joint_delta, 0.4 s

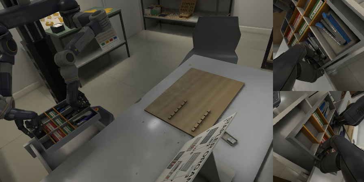R joints 48 46 -29 86 56 -108 -92, 504 -343 862, 33 -20 -92, 7 98 -19, 1, tips 16 39 124, 24 55 126, 7 55 125, -10 42 56, -22 41 51. L joints -5 92 -102 65 83 -61 -19, 538 -101 851, 31 40 -86, -13 92 38, 4, tips 15 -37 124, 24 -55 125, 7 -57 126, -10 -42 56, -22 -42 51. Torso joints 493. Base. Camera 1215 -338 1397, -61 50 -61, 72 68 -16

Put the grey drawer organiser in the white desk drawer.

R498502500501499500503499t501519491i497487494m498490495r500500501l500500500 L500501500498500495499496t501481493i498509496m499511495r500500500l501501501 B483491500
